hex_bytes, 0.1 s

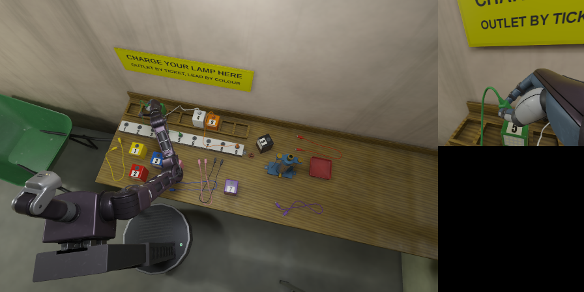R -406 1152 702, -65 67 35, 33 -16 93, 2, tips 15 29 105, 15 49 105, 5 38 52, -9 36 47, -18 35 43. Base. Camera 1387, -1 93 37, 100 1 0

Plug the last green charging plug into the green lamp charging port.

7938AA8B17AB7E18D7FFF800800800800800800800800800800800800800800800800800800
